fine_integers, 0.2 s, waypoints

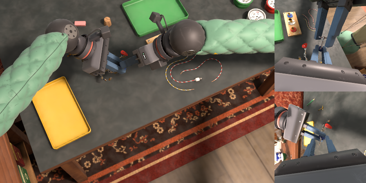R 776 145 144, 29 64 -71, 36 -76 -54, 35. L 785 168 112, -29 -65 -71, -91 41 0, 12. Camera 337 276 964, 38 -14 -91, -33 -94 0
77584,14487,14358,-24022,-3324,-5334,3487,78526,16756,11179,13232,-20345,5469,1176

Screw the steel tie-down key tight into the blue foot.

77563,14485,14369,-23097,-9463,-7443,3487,78532,16757,11242,13233,-20354,5476,36
